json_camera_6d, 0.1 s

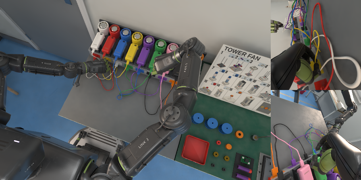R 122 -89 864, -6 15 99, -95 31 -11, 7, tips 17 31 107, 18 63 108, 7 43 74, -10 41 66, -21 39 59. L -171 -161 1023, 30 -56 77, -94 -34 11, 0, tips 18 -36 106, 19 -53 108, 7 -45 63, -10 -43 56, -22 -42 51. Base. Camera 951, 1 -32 -95
{"right": {"position": [0.122, -0.089, 0.864], "rotation": [0.319, 0.940, -0.121, -0.946, 0.307, -0.107], "gripper": 0.007, "thumb": [0.017, 0.031, 0.107], "index": [0.018, 0.063, 0.108], "middle": [0.007, 0.043, 0.074], "ring": [-0.010, 0.041, 0.066], "little": [-0.021, 0.039, 0.059]}, "left": {"position": [-0.171, -0.161, 1.023], "rotation": [-0.196, 0.757, 0.623, -0.935, -0.336, 0.114], "gripper": 0.000, "thumb": [0.018, -0.036, 0.106], "index": [0.019, -0.053, 0.108], "middle": [0.007, -0.045, 0.063], "ring": [-0.010, -0.043, 0.056], "little": [-0.022, -0.042, 0.051]}, "base": [0.000, 0.000, 0.000]}

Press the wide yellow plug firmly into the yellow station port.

{"right": {"position": [0.123, -0.090, 0.866], "rotation": [0.319, 0.940, -0.124, -0.946, 0.307, -0.108], "gripper": 0.007, "thumb": [0.017, 0.030, 0.107], "index": [0.017, 0.063, 0.108], "middle": [0.007, 0.044, 0.074], "ring": [-0.010, 0.041, 0.066], "little": [-0.021, 0.039, 0.059]}, "left": {"position": [-0.171, -0.164, 1.025], "rotation": [-0.191, 0.756, 0.626, -0.939, -0.327, 0.109], "gripper": 0.000, "thumb": [0.020, -0.050, 0.099], "index": [0.022, -0.040, 0.099], "middle": [0.007, -0.044, 0.063], "ring": [-0.010, -0.044, 0.056], "little": [-0.022, -0.041, 0.051]}, "base": [0.000, 0.000, 0.000]}
